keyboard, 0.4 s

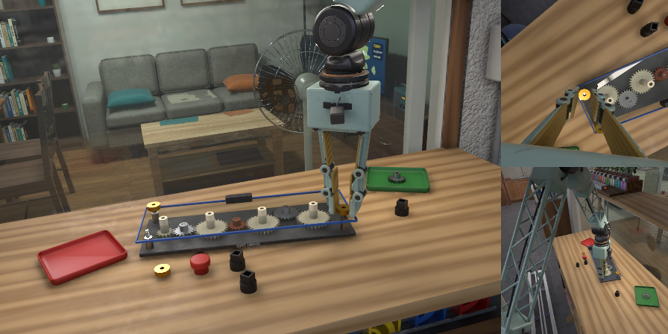R 159 422 854, 0 100 0, -89 0 46, 28. Base. Camera 495, -3 36 93, 100 7 0

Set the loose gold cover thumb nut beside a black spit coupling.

> q35 x28
